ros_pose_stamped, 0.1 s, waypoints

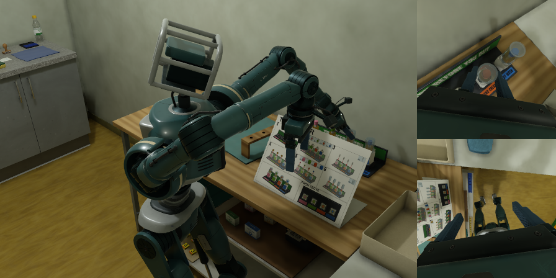R 414 -49 446, 0 0 -100, 0 -100 0, 110. L 428 694 133, 60 25 -76, 39 -92 0, 38. Base. Camera 691 -1011 1073, -43 75 -50, 88 48 -4
right_pose: {position: {x: 0.4136, y: -0.0493, z: 0.4457}, orientation: {x: 1.000, y: 0.000, z: 0.000, w: 0.000}}
right_gripper: {position: 0.1100}
left_pose: {position: {x: 0.4284, y: 0.6939, z: 0.1335}, orientation: {x: -0.920, y: -0.184, z: -0.340, w: 0.070}}
left_gripper: {position: 0.0378}
base: {forward: 0.0000, left: 0.0000, turn_left: 0.000}

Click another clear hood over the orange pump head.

right_pose: {position: {x: 0.4135, y: -0.0496, z: 0.4453}, orientation: {x: 1.000, y: 0.000, z: 0.000, w: 0.000}}
left_pose: {position: {x: 0.4284, y: 0.6939, z: 0.1315}, orientation: {x: -0.921, y: -0.183, z: -0.337, w: 0.071}}
left_gripper: {position: 0.0267}
base: {forward: 0.0002, left: -0.0001, turn_left: 0.000}
